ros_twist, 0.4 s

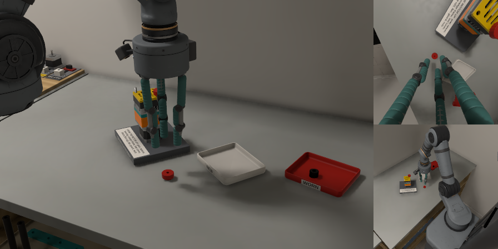R 480 -162 93, -1 0 -100, 80 60 -1, 34. Base. Camera -217 -584 535, 78 42 -46, 46 -89 -3

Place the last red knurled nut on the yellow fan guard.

twist: {linear: {x: -0.012, y: -0.007, z: -0.116}, angular: {x: 0.01, y: 0.00, z: 1.21}}
gripper: {position: 0.034}
cmd_vel: {linear: {x: 0.000, y: 0.000}, angular: {z: 0.000}}
